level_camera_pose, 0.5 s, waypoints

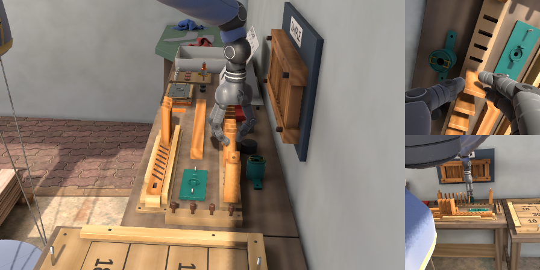R 111 582 1294, 0 100 0, -97 0 -24, 24, tips 0 -24 176, 15 18 176, -15 28 178. Base. Camera 698, 2 41 91, 100 -4 0
R528645574500600500403500476024t500500500i500500500m500500500 B500500500

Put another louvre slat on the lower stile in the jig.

R525632574500600500402500478008t500509497i500498499m500486497
